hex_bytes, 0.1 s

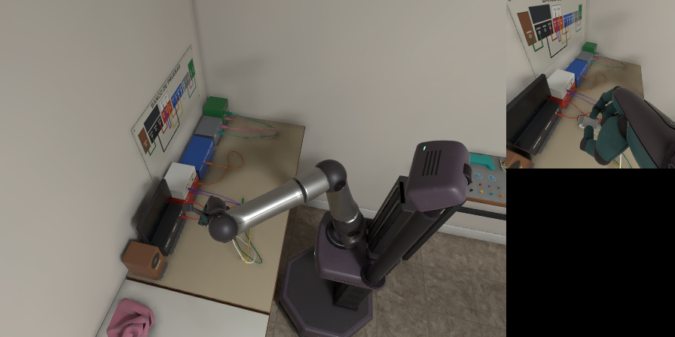R -170 893 521, -49 86 11, 23 0 97, 5, tips 18 32 106, 18 60 108, 6 45 63, -10 42 56, -22 42 50. Base. Camera 1220, 0 78 63, 100 0 0

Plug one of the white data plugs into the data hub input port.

8B57DA6EC7FE8C57FFFFF800800800800800800800800800800800800800800800800800800
